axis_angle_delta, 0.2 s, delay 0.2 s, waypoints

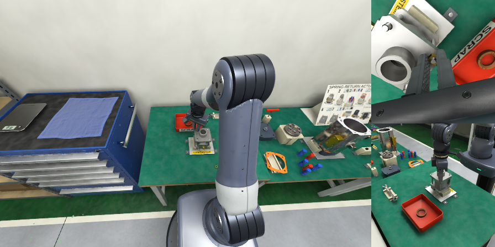R 491 65 140, 1 0 -100, 56 83 0, 13. Base. Head -3 50. Camera 18 150 753, 64 -3 -77, -5 -100 0

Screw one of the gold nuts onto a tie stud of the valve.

position: 0.1 0.0 0.0; rotation: 0.00 0.00 -1.00 11.5; gripper: 1.0
base: 0.0 0.0 0.0
head: 0.1 -0.1
